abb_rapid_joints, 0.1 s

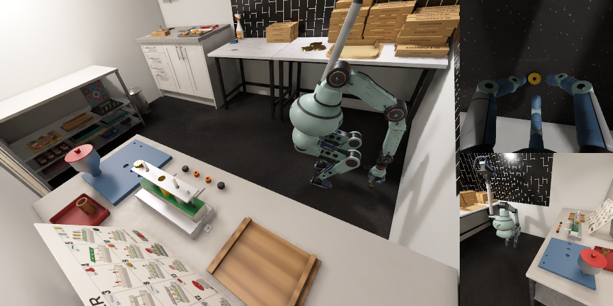R joints 1 102 62 1 5 -61, 338 -7 64, -6 0 -100, 50 87 -3, 40, tips 0 -28 146, 24 14 147, -25 14 147. Torso joints 19. Base. Camera 22 -1305 1397, -43 63 -65, 89 43 -17
MoveAbsJ [0.7,102.4,61.8,0.5,4.9,-61.5], vmax, fine, tool0;
g_MoveTo 40.1;
Set_thumb [0.0,-28.1,146.3];
Set_index [24.1,14.3,146.7];
Set_middle [-24.5,13.7,146.9];
Set_torso [18.5];
Set_base [0.0,0.0,0.0];

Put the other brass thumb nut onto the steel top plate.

MoveAbsJ [0.9,103.4,60.7,2.6,4.4,-63.6], vmax, fine, tool0;
g_MoveTo 40.3;
Set_thumb [0.0,-27.9,147.2];
Set_index [24.2,14.3,146.7];
Set_middle [-24.6,13.7,146.8];
Set_base [0.0,-0.1,0.0];
